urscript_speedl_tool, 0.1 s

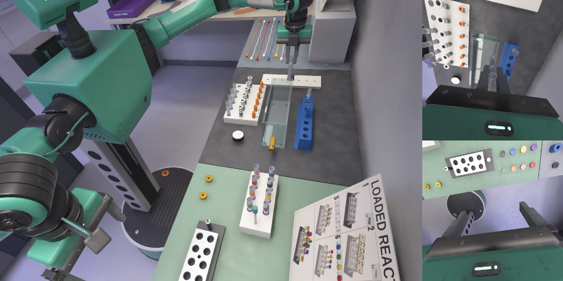R -267 427 149, 0 100 0, -28 0 -96, 110. L 226 505 822, -1 100 0, 96 0 -29, 15. Base. Camera 748, -11 74 67, 99 15 0

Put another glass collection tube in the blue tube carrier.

speedl(in_tool([0.000, 0.000, 0.000, 0.00, 0.00, 0.00]), a=5) # right
rq_move(0) # right
speedl(in_tool([-0.060, 0.211, -0.002, 0.00, 0.00, 0.00]), a=5) # left
rq_move(229) # left
set_base([0.000, 0.000, 0.00])
